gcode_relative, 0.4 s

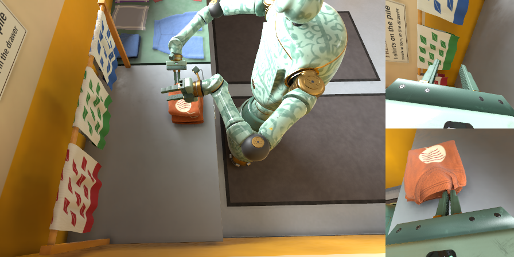R 566 -78 859, 4 82 -57, 100 -5 0, 6. L 601 170 1123, 97 -5 -25, -25 1 -97, 49. Base. Camera 524 683 1896, -2 -41 -91, -100 7 -1

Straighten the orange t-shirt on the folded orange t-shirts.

T1 G91 G1 X11.0 Y2.6 Z-0.1 A0.0 B0.0 C0.0 S7.2
